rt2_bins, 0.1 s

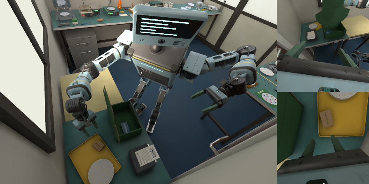R 671 -134 71, 6 32 -94, 99 -16 1, 53. L 334 346 286, 60 -64 -49, -80 -54 -28, 110. Base. Camera 871 207 828, -61 -24 -75, -46 88 9

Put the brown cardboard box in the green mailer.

0 128 128 128 128 128 128 131 128 128 128 128 128 128 0 137 129 133
